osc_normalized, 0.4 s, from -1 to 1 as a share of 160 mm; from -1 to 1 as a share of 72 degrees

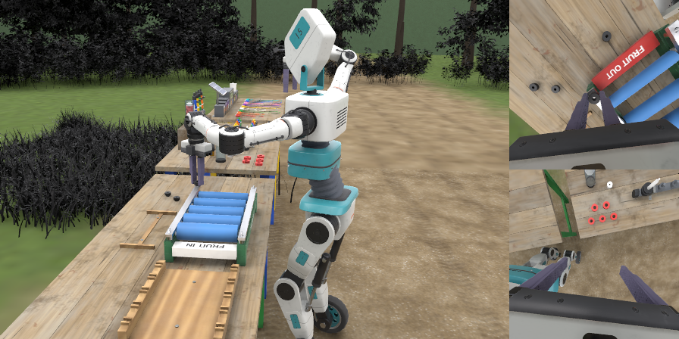R 309 -403 426, 0 0 -100, 0 -100 0, 128. L 430 346 122, 0 -1 -100, -98 21 0, 27. Base. Camera -497 1870 721, 39 -87 -29, -91 -41 1

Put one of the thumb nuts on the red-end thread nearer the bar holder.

[0.000, 0.000, 0.000, 0.000, 0.000, 0.000, -1.00, -0.001, -0.006, -0.001, 0.000, -0.002, -0.627, 0.99, 0.000, 0.000, 0.000]
